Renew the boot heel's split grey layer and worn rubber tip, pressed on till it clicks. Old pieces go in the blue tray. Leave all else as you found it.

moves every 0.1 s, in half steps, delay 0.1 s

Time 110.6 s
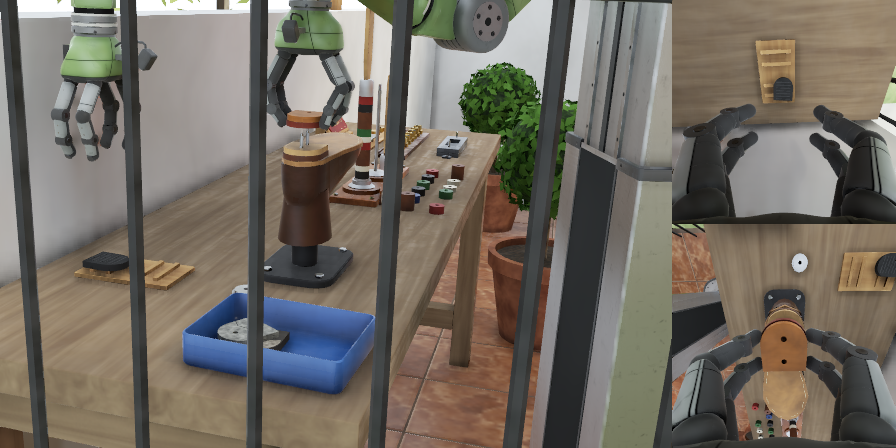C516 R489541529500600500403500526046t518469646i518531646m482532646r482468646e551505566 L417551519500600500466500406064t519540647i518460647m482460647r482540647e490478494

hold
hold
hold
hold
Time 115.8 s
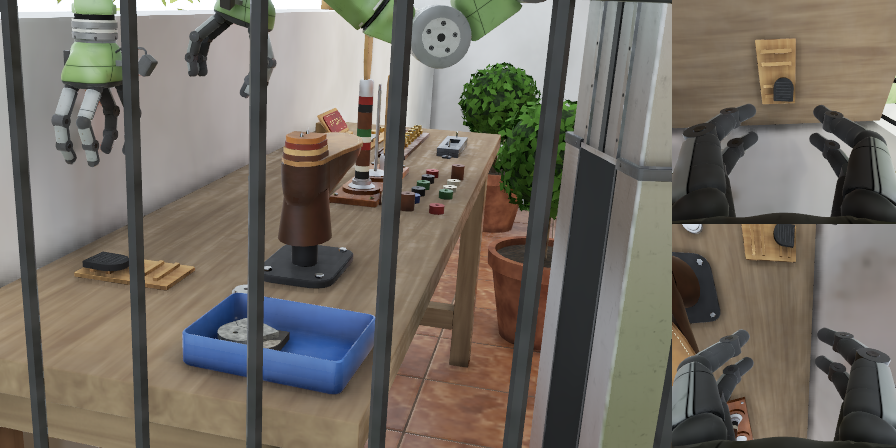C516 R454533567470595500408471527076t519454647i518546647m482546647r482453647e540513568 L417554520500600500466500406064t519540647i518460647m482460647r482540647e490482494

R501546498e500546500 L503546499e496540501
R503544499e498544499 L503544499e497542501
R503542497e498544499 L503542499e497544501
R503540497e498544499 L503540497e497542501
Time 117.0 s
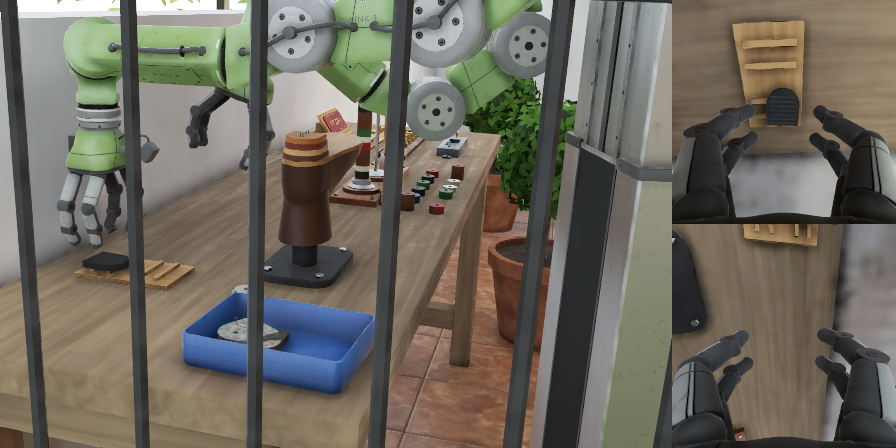C516 R454563567470595500408471527076t519454647i518546647m482546647r482453647e540543568 L417585519500600500466500406064t519540647i518460647m482460647r482540647e490512494

Le497514501
hold
hold
hold
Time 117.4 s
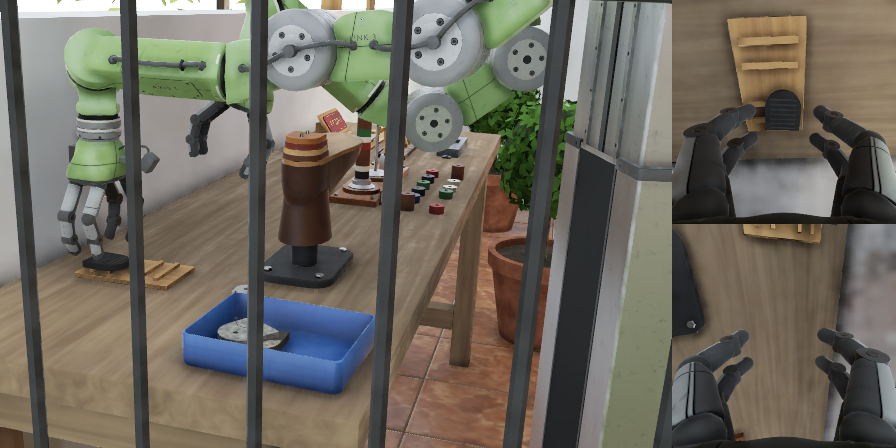C516 R454564567470595500408471527076t519454647i518546647m482546647r482453647e539545568 L417586520500600500466500406064t519540647i518460647m482460647r482540647e490514494

hold
L502508501500502500500t500497500i500503500m500503500r500497500
L502520501t500495500i500505500m500505500r500495500
L504524501t500495500i500505500m500505500r500495500
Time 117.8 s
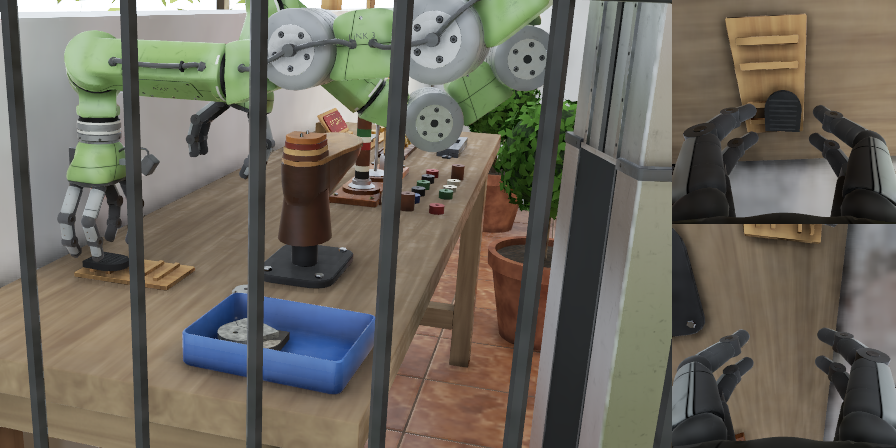C516 R454564567470595500408471527076t519454647i518546647m482546647r482453647e539545568 L417588520500600500466500406061t519539647i518462647m482462647r482539647e490514494

L502522501500500500500t500495500i500505500m500505500r500495500
L502516501t500495500i500505500m500505500r500495500
L503508499t500495500i500505500m500505500r500495500
Lt500495500i500505500m500505500r500495500
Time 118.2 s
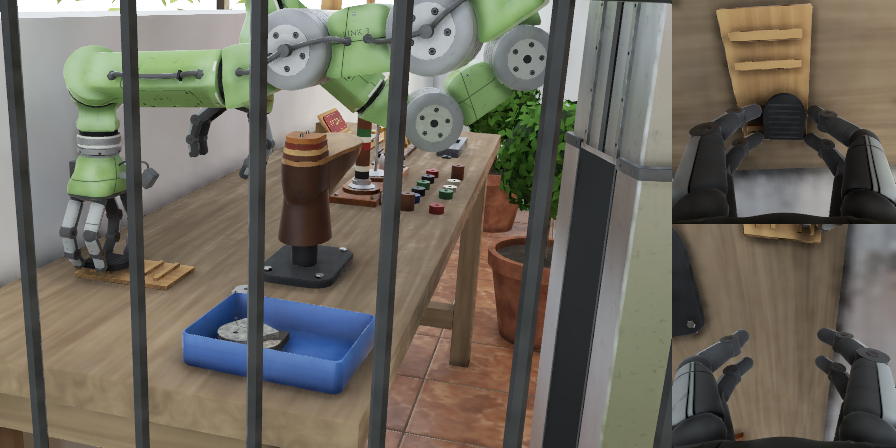C516 R454565567470595500408471527076t519454647i518546647m482546647r482453647e539545568 L417592520500600500465500406047t519532647i518468647m482468647r482532647e489514495

Lt500494500i500505500m500505500r500494500
Lt500499500i500502500m500502500r500498500
Lt500496498i500507498m500507498r500493498
Lt500492498i500513497m500513497r500488497
Lt500490497i500515496m500515496r500486496
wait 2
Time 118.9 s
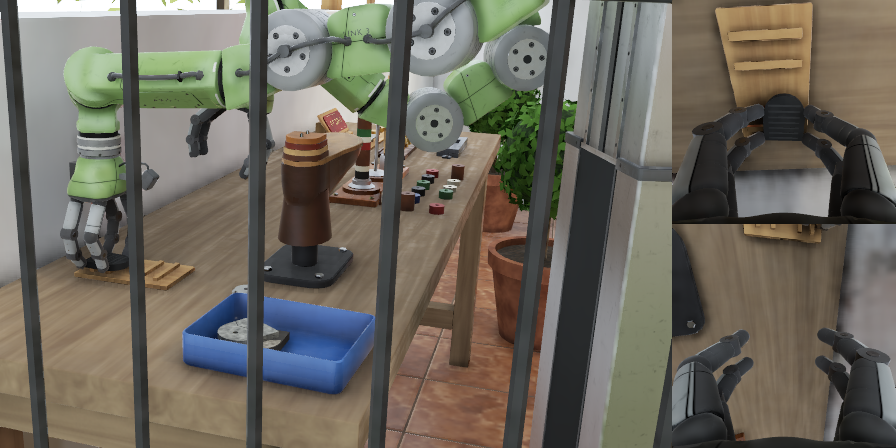C516 R454565567470595500408471527076t519454647i518546647m482546647r482453647e539545568 L417593520500600500466500406041t519528646i518471646m482470646r482529646e489514495

Li500513497
hold
L505498497
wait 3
R501496498 L503496499
R501486498e498488499 L503486499e496482501
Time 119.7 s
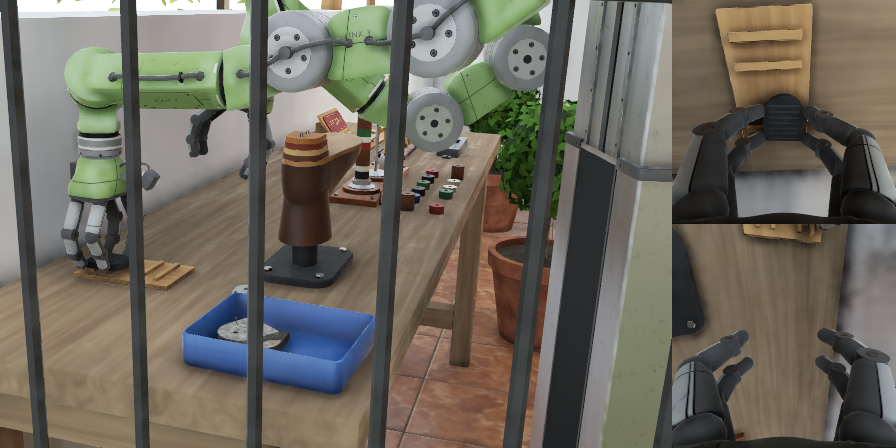C516 R454564567470595500408471527076t519454647i518546647m482546647r482453647e539545568 L417592520500600500466500406041t519528646i518471646m482470646r482529646e489514495

R503472499e500474500 L503472497e496468501
R503460499e500462500 L503458497e497458501
R503452499e498454499 L505450497e497454501
R503442499e496448501 L504442499e498450499
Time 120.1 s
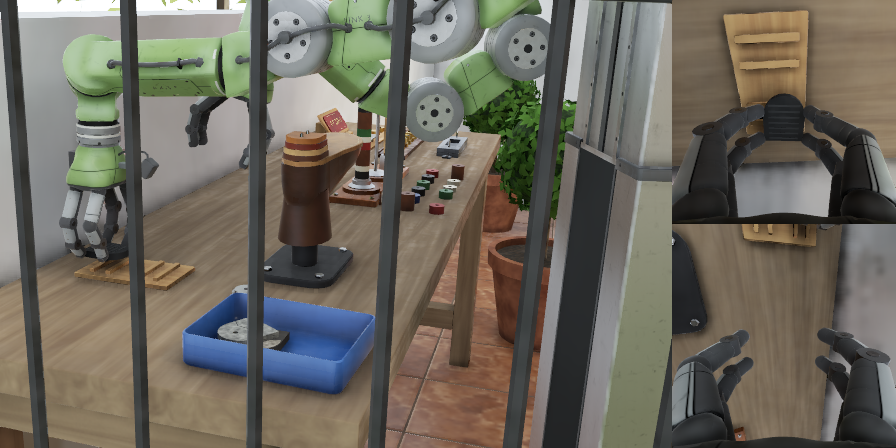C516 R454559567470595500408471527076t519454647i518546647m482546647r482453647e539539568 L417587520500600500466500406041t519528646i518471646m482470646r482529646e489509495

R503442499e496450501 L505442497e500450500
R503452499e498454499 L503450497e497452501
R503456499e498456499 L503456497e496454501
R503458499e498460499 L503456499e496454501
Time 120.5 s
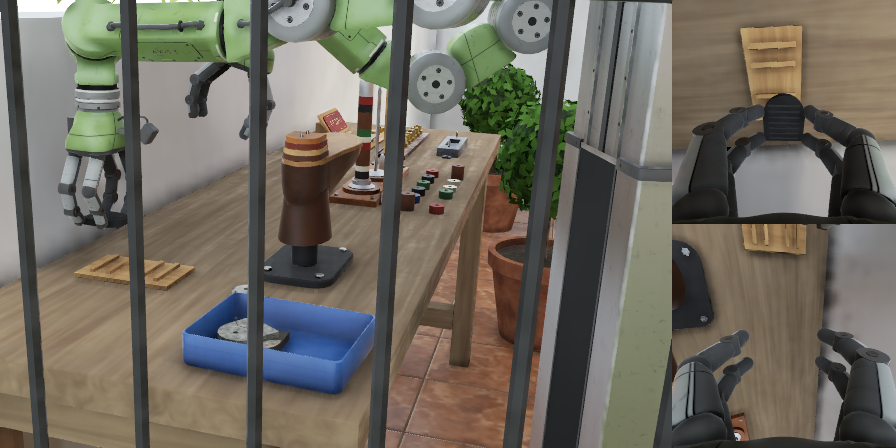C516 R454546567470595500408471527076t519454647i518546647m482546647r482453647e539526568 L417574520500600500466500406041t519528646i518471646m482470646r482529646e489496494

R503458499e498462499 L504458499e497456501
R503458499e498460499 L504458499e497458501
R503458499e498458499 L503456497e497458501
R503458499e498460499 L503456497e496456501
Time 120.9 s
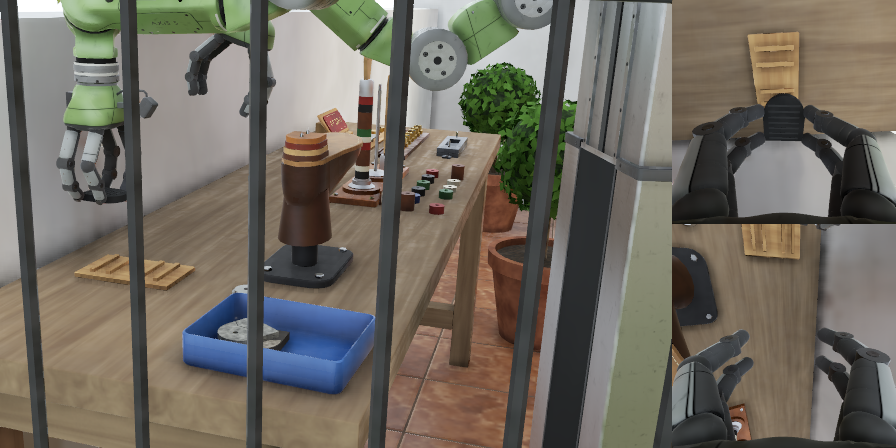C516 R454538567470595500408471527076t519454647i518546647m482546647r482453647e539519568 L417566520500600500466500406041t519528646i518471646m482470646r482529646e489489495

R503460499e498462499 L505462497e496456501
R501470498e502466501 L503470499e495458503
R501484498e502480501 L503482499e495472503
Le499488502
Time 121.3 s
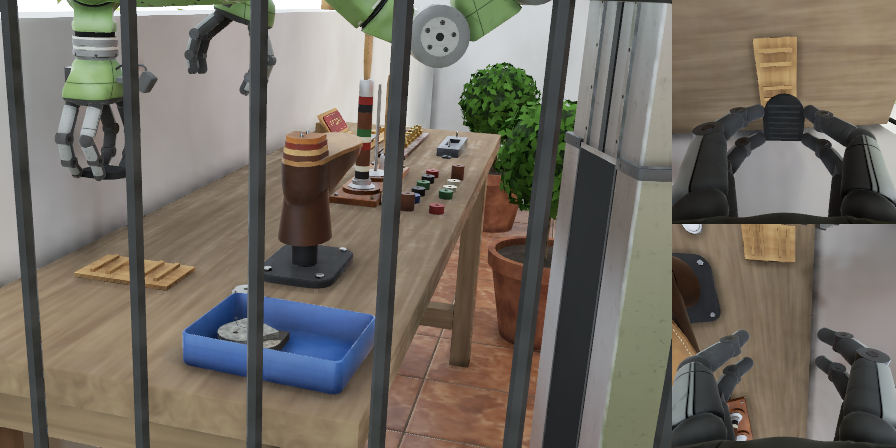C516 R454530567470595500408471527076t519454647i518546647m482546647r482453647e539510568 L417558520500600500465500406041t519528646i518471646m482470646r482529646e489479495

R503496499
hold
hold
hold
L513492500501506503500
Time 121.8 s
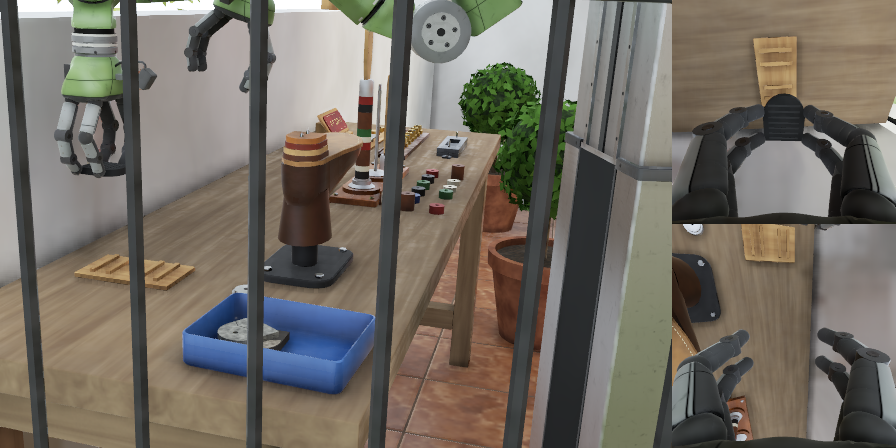C516 R454530567470595500408471527076t519454647i518546647m482546647r482453647e539510568 L417558520500600500466500406041t519528646i518471646m482470646r482529646e489479495

L525486500502512507500
L544480502503520511500e564564483
L556472502503528516500e578578479
L570466504506538521500e594582476
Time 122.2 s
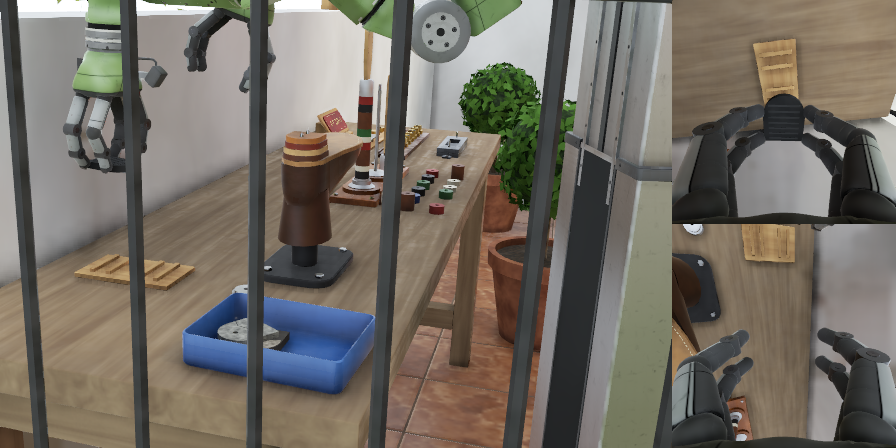C516 R454530567470595500408471527076t519454647i518546647m482546647r482453647e539509568 L421555521495600502457499410041t519528646i518471646m482470646r482529646e497487493

L584460507506548525500e607578470
L593456505503554528500e612562467
Re498500499 L595454506501554530500e611542465
L598454509497554522500
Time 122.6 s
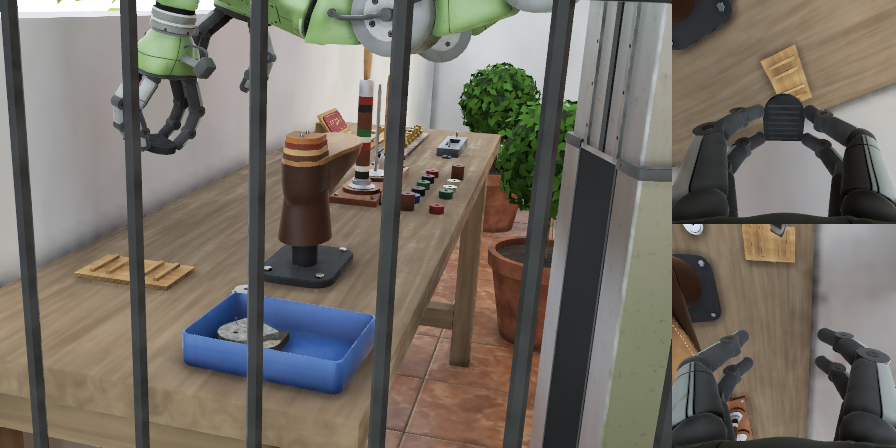C516 R454529567470595500408471527076t519454647i518546647m482546647r482453647e539509568 L441545523475596511427489432041t519528646i518471646m482470646r482529646e528506484

L600454510490558511500
L597458511485558499500
L595462512480556489500
L595468512477556482500
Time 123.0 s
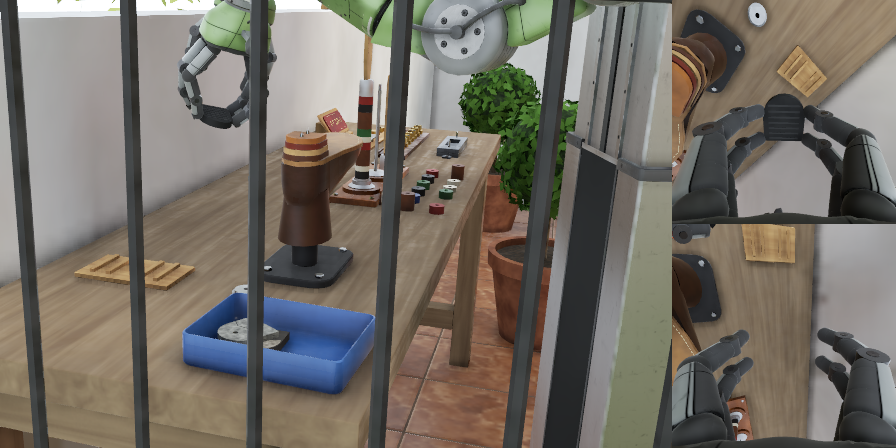C516 R454529567470595500408471527076t519454647i518546647m482546647r482453647e539509568 L462536525475596515407480469041t519528646i518471646m482470646r482529646e541504481

L597476513476556477500
L593492512478552478500
L587508510481548481500e516482501
L565522509486538485500e509500503
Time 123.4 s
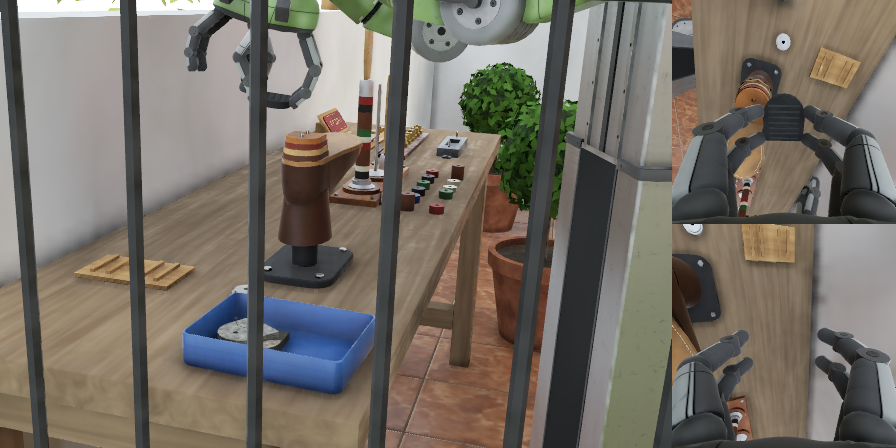C516 R454530567470595500408471527076t519454647i518546647m482546647r482453647e539509568 L480532528491599506401490506041t519528646i518471646m482470646r482529646e544497481

L534530505491526489500
L513528500496514492500
L504518499
L503508499
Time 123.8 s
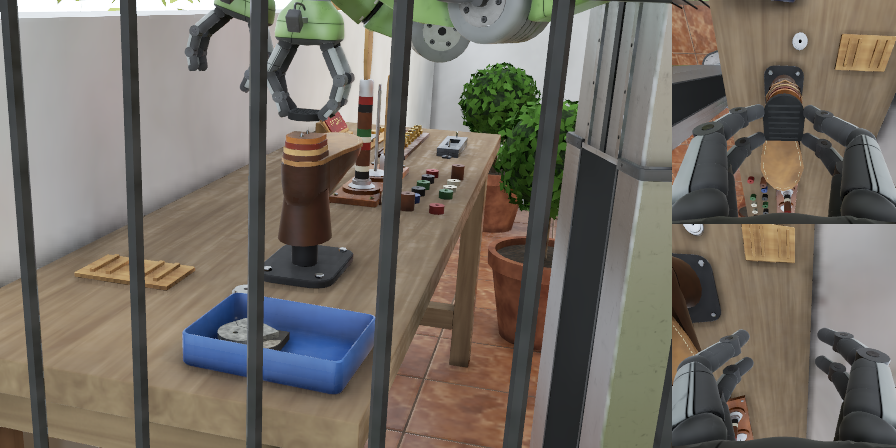C516 R454530567470595500408471527076t519454647i518546647m482546647r482453647e539509568 L489538529500600500404500528041t519528646i518471646m482470646r482529646e546498481

hold
hold
hold
L502500501
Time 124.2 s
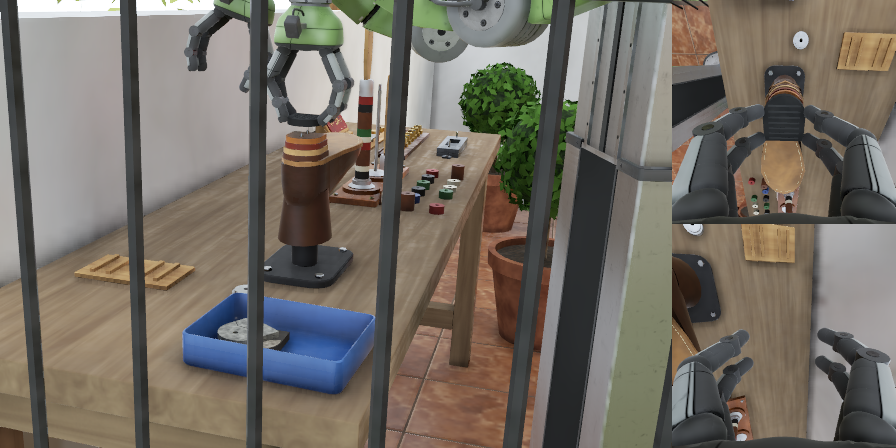C516 R454529567470595500408471527076t519454647i518546647m482546647r482453647e539509568 L489539529500600500404500527042t519529646i518471646m482470646r482530646e546498481

L502504501t499481494i500527491m500527491r500473491
L502510501t499468487i500544479m500544479r500456479
L502512501t500461481i500552469m500553469r500447469
L503512499i500552469
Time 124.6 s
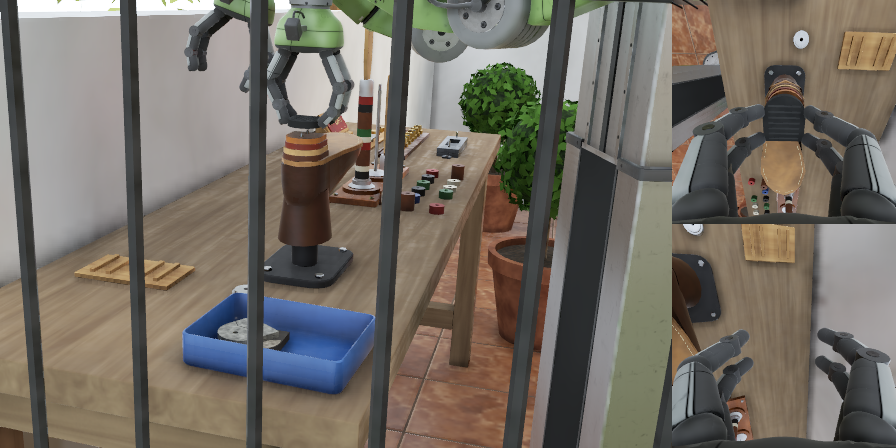C516 R454530567470595500408471527076t519454647i518546647m482546647r482453647e539509568 L489540529500600500404500527041t518528646i518471646m482471646r482529646e546499481

L503512499m500553469
L503516499
L503522499
L503530499
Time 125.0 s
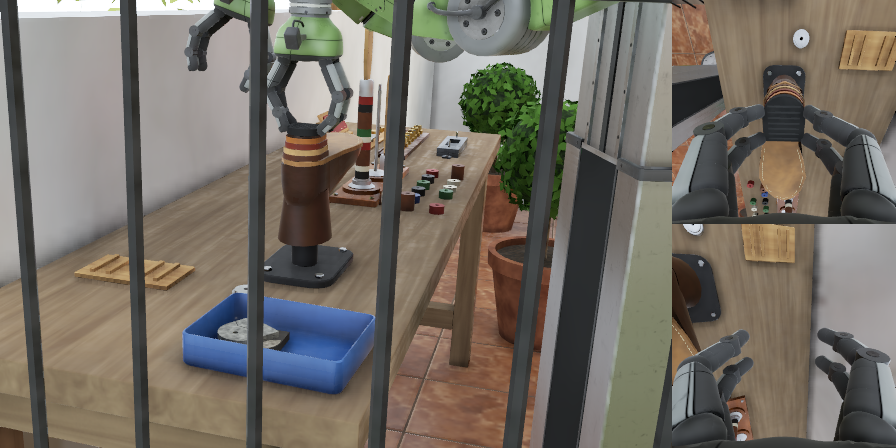C516 R454529567470595500408471527076t519454647i518546647m482546647r482453647e539509568 L489543529500600500404500527040t519527646i518471646m482471646r482529646e546501481

L503540497
L505546497
L505546497
L505542497
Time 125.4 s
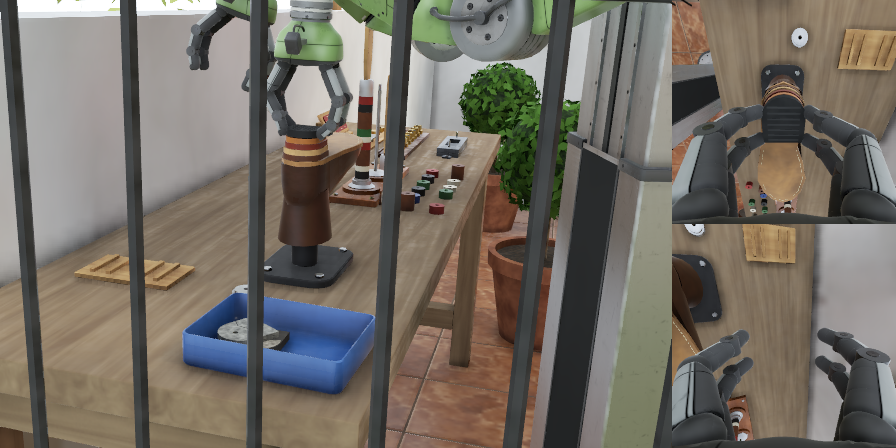C516 R455529567469595500408471527076t519454647i518546647m482546647r482453647e539509568 L489544529498600501404498527040t519527645i518471645m482471645r482529645e546503481

L503524497
L505504497
L504498499
L504494499
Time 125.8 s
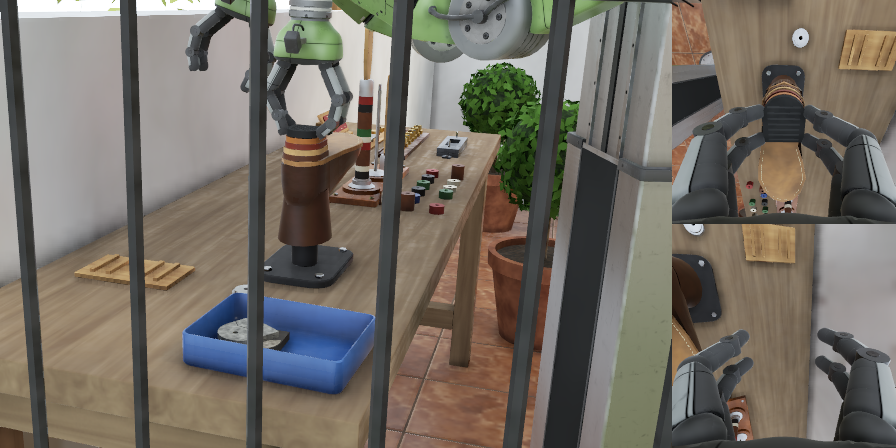C516 R454530567470595500408471527076t519454647i518546647m482546647r482453647e539510568 L489543529499600500404499527040t519528645i518472645m482471645r482529646e546502481

L505494497
hold
L504494499
hold
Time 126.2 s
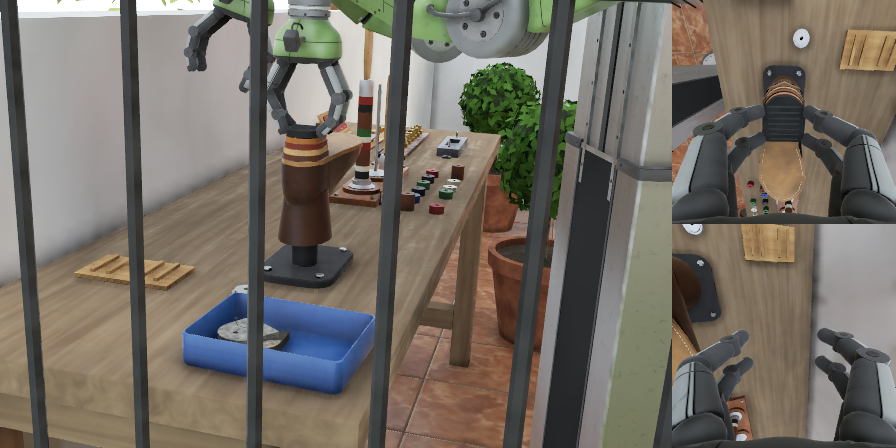C516 R454530567470595500408471527076t519454647i518546647m482546647r482453647e539509568 L489543529500600500404500527040t519528645i518472646m482471646r482529646e546501481

Lt499470487i500542480m500542480r500458480
L504498499t500489497i500516496m500516496r500484496
Lt500501500i500500501m500500501r500500501
L505486497499500502500t500501500i500499500m500499500r500501500
L503474492503500505500t500501500i500499500m500499500
L500468475506500513500t500501499i500498499m500498499r500500499
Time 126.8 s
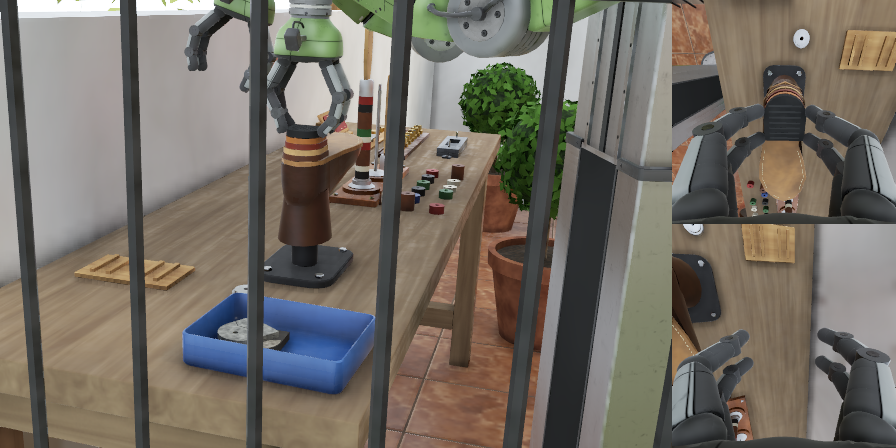C516 R454529567470595500408471527076t519454647i518546647m482546647r482453647e539509568 L489541529499600500404499527043t519530646i518470646m482470646r482532647e547501481

L497470451509500518500t500505500i500494500m500494500r500505500
L493480426511500523500t500511500i500488500m500489500r500511500
L488488408510500522500t499513501i500487500m500487500r500513500
L488494401503500518500i500490500m500490500r500510500
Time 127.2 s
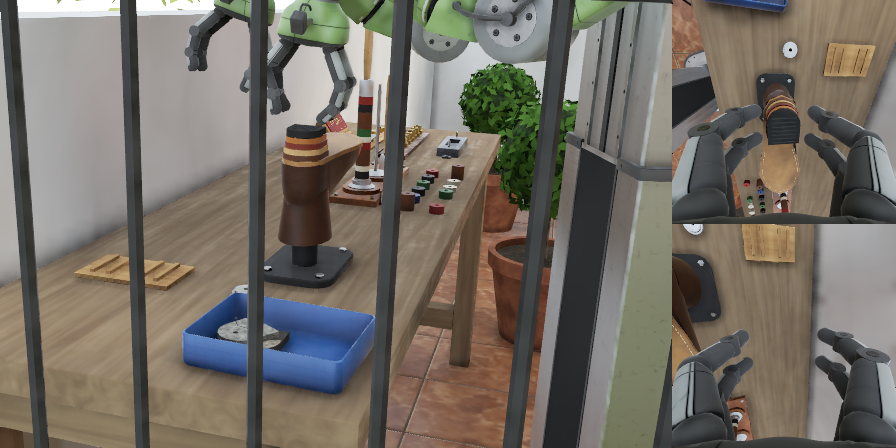C516 R454529567470595500408471527076t519454647i518546647m482546647r482453647e539509568 L488536517485598508405483527059t519538646i518462646m482462646r482538646e558504471

L487496405498500512500
L486498413497500509500
L489500425497498509500t500501500
R502500501 L493500445497498508500
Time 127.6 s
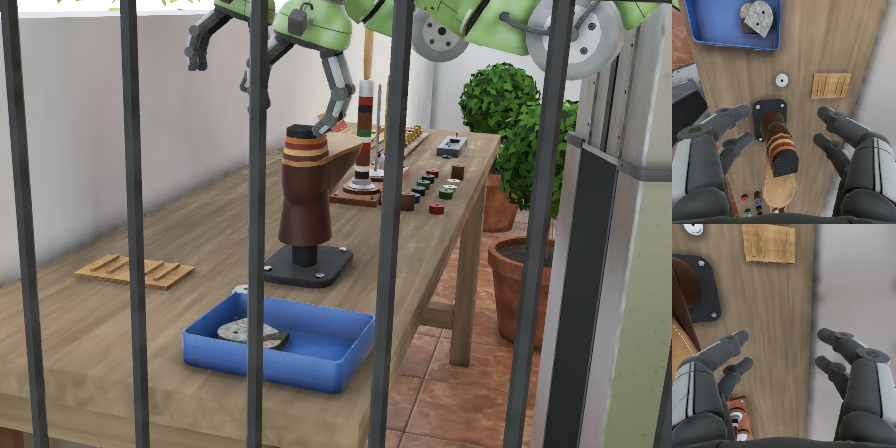C516 R454529567470595500408471527076t519454647i518546647m482546647r482453647e539509568 L484535497475597508407474527073t518545646i518455646m482455646r482545646e567506467

L498500468
L501500485499500502500
hold
L501498498
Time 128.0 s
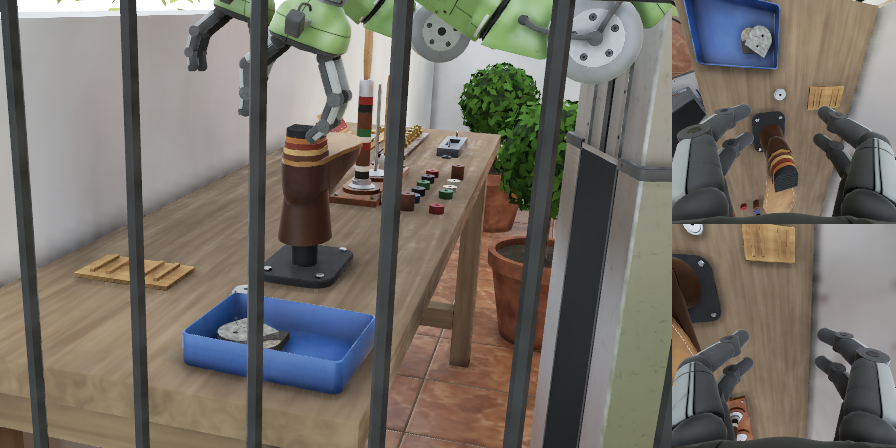C516 R454530567470595500408471527076t519454647i518546647m482546647r482453647e539509568 L484535491473596508408471526074t518545646i518455646m482455646r482545646e569506467

hold
L502500501
hold
hold
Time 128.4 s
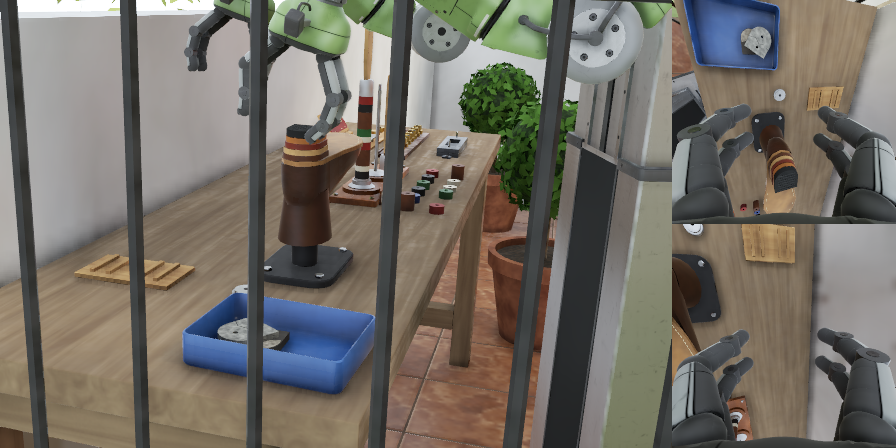C516 R454530567470595500408471527076t519454647i518546647m482546647r482453647e539509568 L483535490473596508408472526074t518545646i518455646m482455646r482545646e569506467

hold
hold
hold
hold
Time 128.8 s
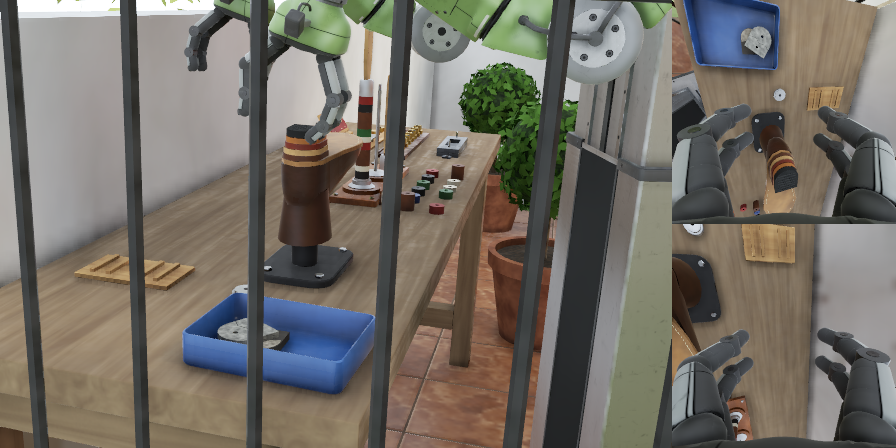C516 R454530567470595500408471527076t519454647i518546647m482546647r482453647e539509568 L483535490473596508408472526074t518545646i518455646m482455646r482545646e569506467

hold
hold
hold
hold
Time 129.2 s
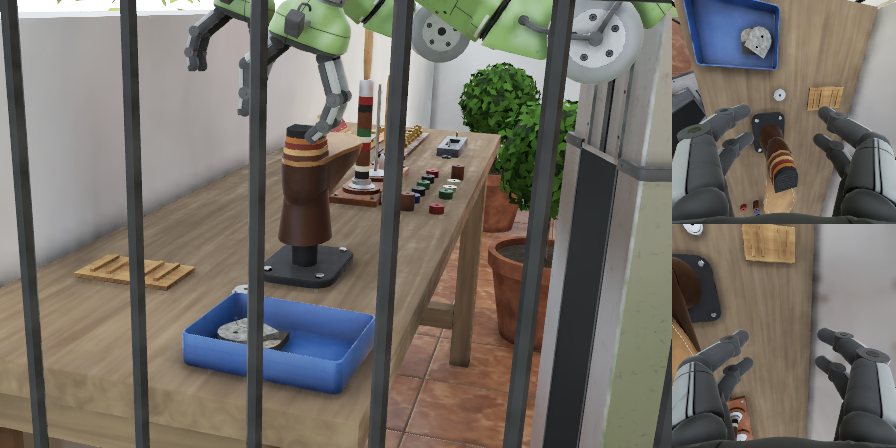C516 R454530567470595500408471527076t519454647i518546647m482546647r482453647e539509568 L483535490473596508408472526074t518545646i518455646m482455646r482545646e569506467

done
